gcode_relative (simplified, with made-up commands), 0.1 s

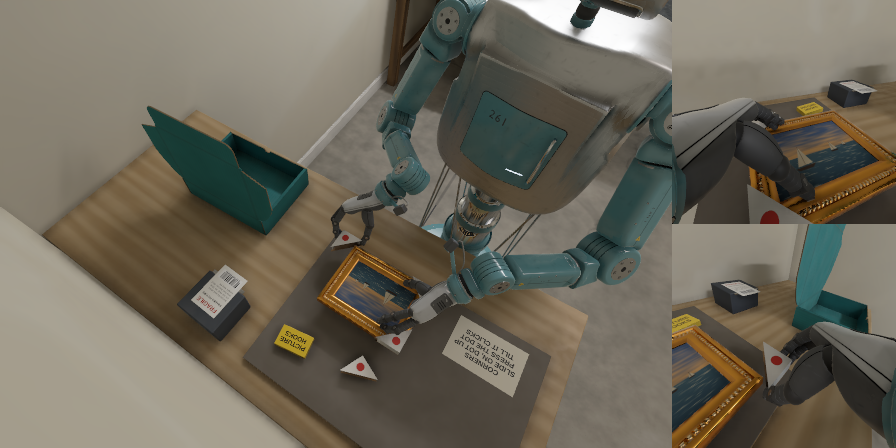R 478 -169 77, 47 19 -86, 40 -92 1, 50, tips 15 13 125, 21 80 125, 4 77 125. L 545 28 93, 16 -65 -74, -98 -16 -8, 96, tips 15 13 122, 21 -104 125, 4 -107 125. Base. Camera 850 139 922, -38 -37 -85, -68 73 -1

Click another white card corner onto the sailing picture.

T1 G91 G1 X0.5 Y1.4 Z-0.6 A0.0 B0.0 C0.0 S35.4
T2 M100 (thumb) 0.6 -1.9 -0.2
